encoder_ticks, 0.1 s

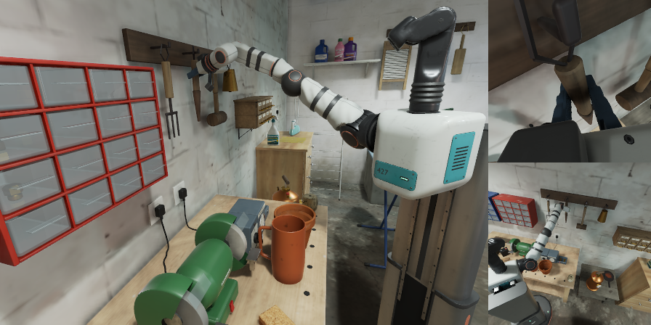R joints -33 136 18 -61 43 -161, 480 -681 651, 45 -84 -29, -88 -48 2, 26. Torso joints 927. Camera 688 414 612, -35 -89 -30, -93 37 -4
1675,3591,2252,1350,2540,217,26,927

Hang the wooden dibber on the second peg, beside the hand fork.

1700,3583,2299,1302,2525,256,0,927
